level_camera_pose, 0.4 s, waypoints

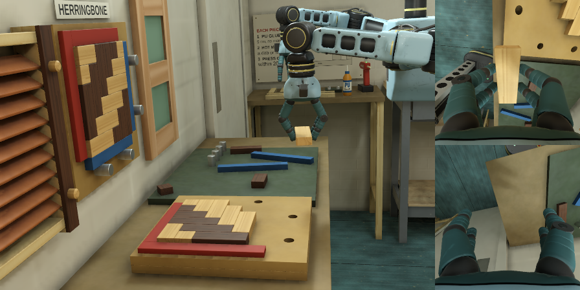R 257 214 1853, 0 100 0, -40 0 -92, 112, tips 19 -66 131, 19 66 131, -19 66 131, -19 -66 131. L 183 265 1126, 0 100 1, -99 0 13, 31, tips 18 23 131, 19 -23 131, -19 -23 131, -19 24 131. Base. Camera 462, -2 24 97, 100 7 0
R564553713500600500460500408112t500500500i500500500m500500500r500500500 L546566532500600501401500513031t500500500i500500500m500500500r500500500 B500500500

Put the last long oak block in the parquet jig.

L539579489500600500401500517016t500492498i500514496m500513496r500488496
